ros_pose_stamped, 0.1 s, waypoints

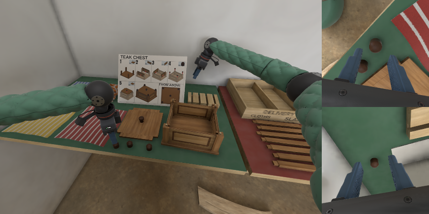R 994 -358 117, 10 32 -94, -95 31 0, 43. L 548 136 66, 0 -1 -100, 97 26 0, 43. Camera 150 -12 505, 79 -10 -60, -13 -99 0
right_pose: {position: {x: 0.9942, y: -0.3581, z: 0.1167}, orientation: {x: -0.579, y: 0.797, z: 0.099, w: 0.137}}
right_gripper: {position: 0.0433}
left_pose: {position: {x: 0.5485, y: 0.1365, z: 0.0664}, orientation: {x: 0.610, y: 0.792, z: -0.002, w: 0.004}}
left_gripper: {position: 0.0430}

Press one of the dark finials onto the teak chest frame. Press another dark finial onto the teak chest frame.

right_pose: {position: {x: 1.0077, y: -0.3505, z: 0.1094}, orientation: {x: -0.589, y: 0.789, z: 0.101, w: 0.140}}
left_pose: {position: {x: 0.5478, y: 0.1367, z: 0.0668}, orientation: {x: 0.611, y: 0.792, z: -0.002, w: 0.004}}
